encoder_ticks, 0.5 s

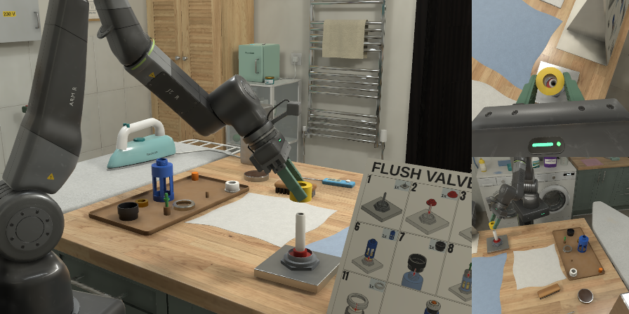R joints 34 26 106 -52 32 -93, 403 -396 1037, 11 -58 -81, -98 -18 0, 43. Torso joints 472. Base. Camera -639 -662 1395, 90 35 -26, 36 -93 -1
2440,2349,3253,1451,2406,990,43,472,0,0,2048

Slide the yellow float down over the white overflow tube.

2456,2370,3275,1381,2375,1058,39,472,0,0,2048
